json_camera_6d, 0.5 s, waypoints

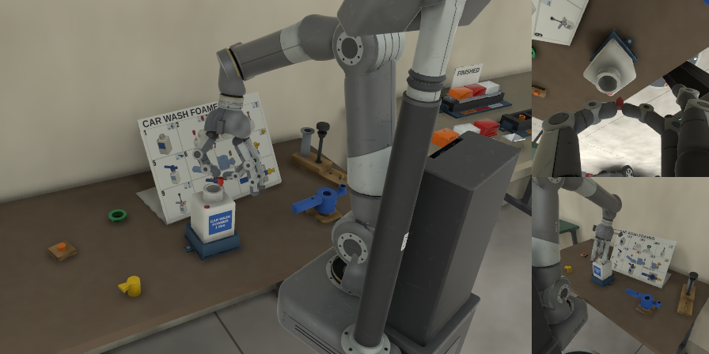R -109 1 1325, -14 95 27, 96 20 -20, 6, tips 0 -17 158, 30 94 176, 0 12 160, -30 94 176. Base. Camera 911, 6 -85 -52
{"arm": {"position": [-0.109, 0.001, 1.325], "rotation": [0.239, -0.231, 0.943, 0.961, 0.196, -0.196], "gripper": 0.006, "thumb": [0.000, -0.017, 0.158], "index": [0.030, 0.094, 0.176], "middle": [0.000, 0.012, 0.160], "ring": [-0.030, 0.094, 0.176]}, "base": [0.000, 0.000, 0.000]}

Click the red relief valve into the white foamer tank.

{"arm": {"position": [-0.140, 0.045, 1.323], "rotation": [0.180, -0.212, 0.961, 0.976, 0.162, -0.148], "gripper": 0.000, "thumb": [0.000, -0.009, 0.154], "index": [0.030, 0.094, 0.176], "middle": [0.000, 0.000, 0.153], "ring": [-0.030, 0.094, 0.176]}, "base": [0.000, 0.000, 0.000]}
